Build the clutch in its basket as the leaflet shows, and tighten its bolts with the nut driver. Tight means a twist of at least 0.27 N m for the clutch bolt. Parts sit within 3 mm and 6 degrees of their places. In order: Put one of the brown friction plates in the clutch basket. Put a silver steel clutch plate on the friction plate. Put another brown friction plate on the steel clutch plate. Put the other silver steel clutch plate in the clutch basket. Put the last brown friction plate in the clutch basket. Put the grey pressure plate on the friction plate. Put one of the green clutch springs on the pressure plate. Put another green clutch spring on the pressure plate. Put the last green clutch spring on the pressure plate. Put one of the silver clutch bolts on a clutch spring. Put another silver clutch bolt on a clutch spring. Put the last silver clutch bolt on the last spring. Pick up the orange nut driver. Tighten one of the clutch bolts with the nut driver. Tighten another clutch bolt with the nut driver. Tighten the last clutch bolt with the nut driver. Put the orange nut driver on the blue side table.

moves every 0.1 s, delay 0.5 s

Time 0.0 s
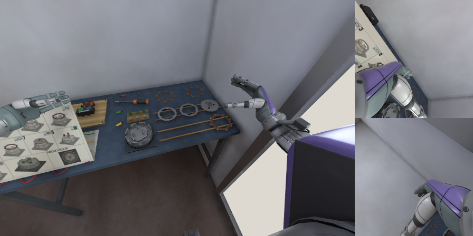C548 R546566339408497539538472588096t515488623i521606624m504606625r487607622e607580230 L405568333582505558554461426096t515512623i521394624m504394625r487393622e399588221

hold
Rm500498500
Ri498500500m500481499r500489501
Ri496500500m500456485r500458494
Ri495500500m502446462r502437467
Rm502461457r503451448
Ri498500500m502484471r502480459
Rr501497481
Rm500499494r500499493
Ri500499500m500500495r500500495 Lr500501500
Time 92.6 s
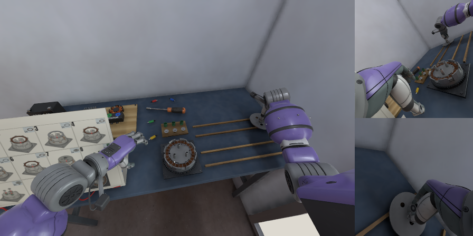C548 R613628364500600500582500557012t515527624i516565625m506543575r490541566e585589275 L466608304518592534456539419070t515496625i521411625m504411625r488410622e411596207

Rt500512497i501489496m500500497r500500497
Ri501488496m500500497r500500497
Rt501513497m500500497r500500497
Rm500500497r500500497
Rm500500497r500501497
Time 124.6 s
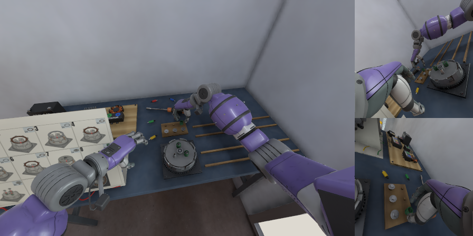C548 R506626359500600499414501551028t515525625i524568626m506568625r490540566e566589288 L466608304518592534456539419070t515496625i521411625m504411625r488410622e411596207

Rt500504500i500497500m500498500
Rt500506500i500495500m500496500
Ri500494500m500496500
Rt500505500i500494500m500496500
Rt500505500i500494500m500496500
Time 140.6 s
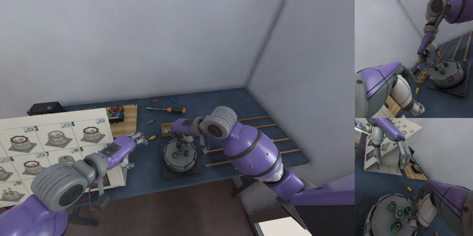C548 R503614321493600505419491558008t518531606i518562608m506545563r490542556e580598264 L466608304518592534456539419070t515496625i521411625m504411625r488410622e411596207

R500504499
R500508499
R500509499
R500507500
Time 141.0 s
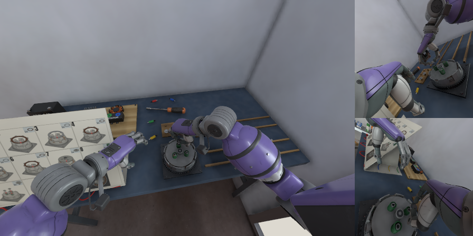C548 R503614321493600505419491558008t517531607i518562608m506545563r490543556e580598264 L466608304518592534456539419070t515496625i521411625m504411625r488410622e411596207

hold
hold
hold
R501502500
hold
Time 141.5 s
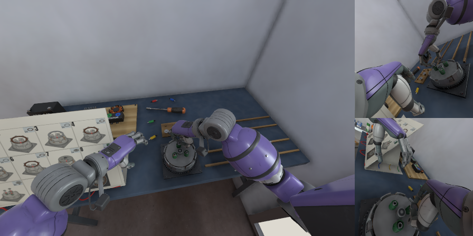C548 R503617320493600505419491558008t517531607i518562608m506545563r490543556e581598262 L466608304518592534456539419070t515496625i521411625m504411625r488410622e411596207

R501502500
hold
hold
R500501499t499502499i501495498
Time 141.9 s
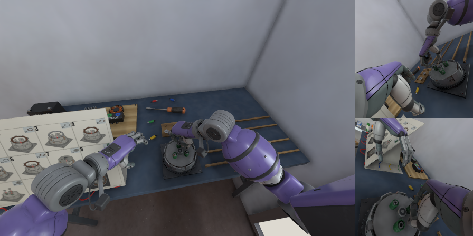C548 R503618321493600505419491558008t518531607i518562608m506545563r490543556e581598262 L466608304518592534456539419070t515496625i521411625m504411625r488410622e411596207

Rt500501499i500498499
Rt501499500i500501500
Rt501498500
Rt501497500i500502500
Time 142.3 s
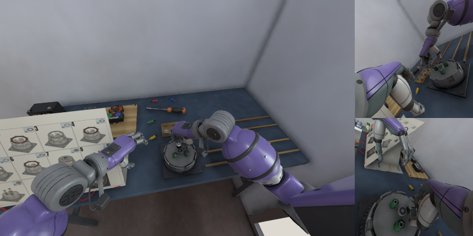C548 R503618321493600505419491558008t517531607i518562607m506545563r490543556e581598262 L466608304518592534456539419070t515496625i521411625m504411625r488410622e411596207

Rt500497500i500503500
Rt499496500i499505500m500499503r500499502
Rm500499507r500499505
Rt500498500m500498507r500499505
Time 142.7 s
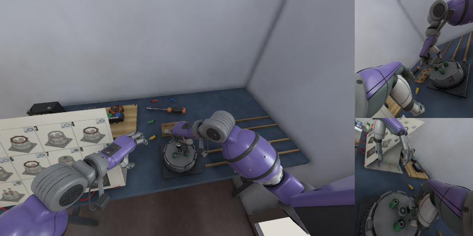C548 R503619320493600505419491558009t517530607i518563608m506545563r490543556e581598262 L466608304518592534456539419070t515496625i521411625m504411625r488410622e411596207

Rm500500506r500499505
Rm500500505r500499505
Rr500499504
Rr500499503
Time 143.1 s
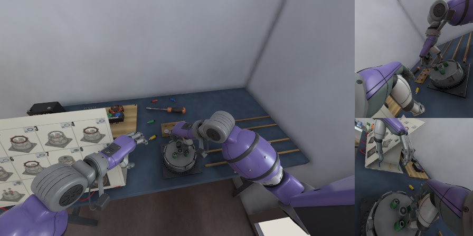C548 R503619320493600505419491558015t517525607i517568608m506544566r490542558e581598262 L466608304518592534456539419070t515496625i521411625m504411625r488410622e411596207

hold
hold
R500488500t500499500i500502500
R499478503
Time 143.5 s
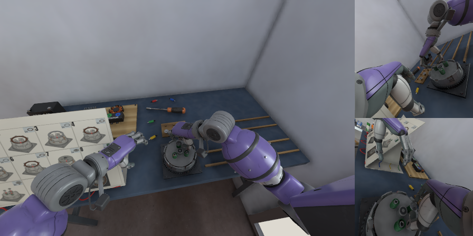C548 R503619320493600505419491558016t517525607i517568608m506543573r490541564e581598262 L466608304518592534456539419070t515496625i521411625m504411625r488410622e411596207

R497481516500501500500
R495494531500503500500
R492509544500504500500
R491519550500504500500
R492524545500504500500
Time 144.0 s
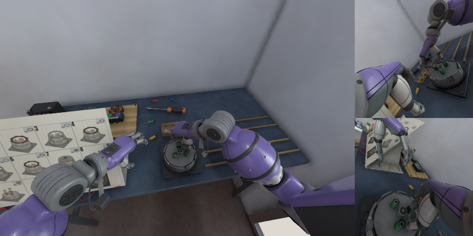C548 R503616320493600505419491558017t517524607i517569608m506543574r490540566e580597264 L466608304518592534456539419070t515496625i521411625m504411625r488410622e411596207

R493525538501504500500
R495524523
R498522511
R500515503
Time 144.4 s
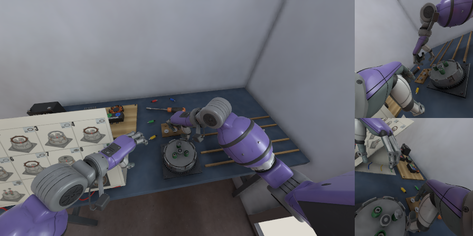C548 R500615334493600505421491561018t517524607i517570608m506543574r490540566e573596273 L466608304518592534456539419070t515496625i521411625m504411625r488410622e411596207

hold
hold
hold
hold
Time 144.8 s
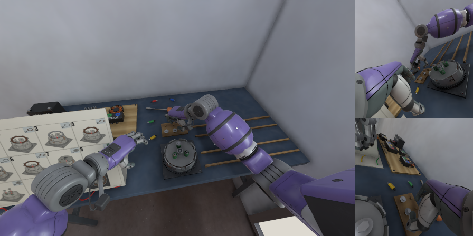C548 R498625347493600505424491564018t517524607i517570608m506543574r490540566e568596277 L466608304518592534456539419070t515496625i521411625m504411625r488410622e411596207

R500506500500501500500
R500511499
R500513499
R500510499
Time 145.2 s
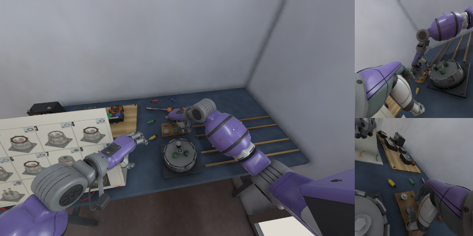C548 R498627348493600506424491564018t517524607i517570608m506543574r490540566e568597276 L466608304518592534456539419070t515496625i521411625m504411625r488410622e411596207

R500506500
hold
hold
hold
Rt500505500i500495500
